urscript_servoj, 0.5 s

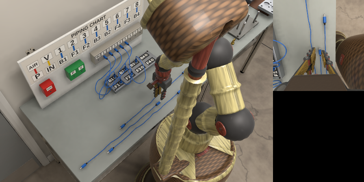R joints 6 -35 77 105 -5 32 76, 345 -43 71, 1 -4 -100, -98 -21 0, 23. Torso joints 264. Base. Camera -272 497 1287, 48 -30 -83, -50 -86 2
servoj([0.1022, -0.6117, 1.3522, 1.8324, -0.0809, 0.5509, 1.3217])
rq_move(211)
set_torso([0.264])
set_base([0.000, 0.000, 0.0000])

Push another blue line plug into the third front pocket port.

servoj([0.0962, -0.6126, 1.3687, 1.8443, -0.0870, 0.5247, 1.3336])
